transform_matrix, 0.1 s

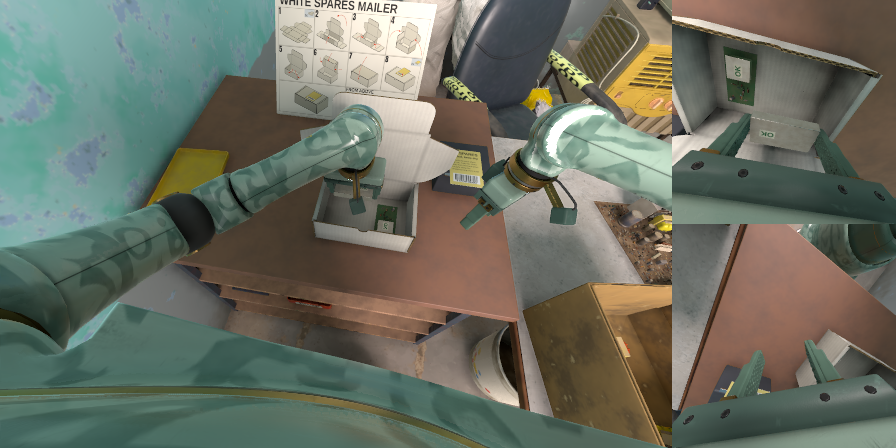R 478 -190 117, -1 14 -99, -72 68 11, 56. L 504 66 89, 27 1 -96, -4 100 0, 85. Base. Head 13 59. Camera 123 16 583, 50 12 -86, 23 -97 0
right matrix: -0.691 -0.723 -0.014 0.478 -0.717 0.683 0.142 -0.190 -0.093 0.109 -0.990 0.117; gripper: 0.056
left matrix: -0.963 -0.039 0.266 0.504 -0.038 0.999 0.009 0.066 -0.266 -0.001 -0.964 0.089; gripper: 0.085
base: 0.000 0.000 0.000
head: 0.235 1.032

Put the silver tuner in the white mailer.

right matrix: -0.691 -0.723 -0.014 0.478 -0.717 0.683 0.142 -0.189 -0.093 0.109 -0.990 0.117
left matrix: -0.962 -0.038 0.269 0.504 -0.038 0.999 0.008 0.066 -0.269 -0.003 -0.963 0.043; gripper: 0.080
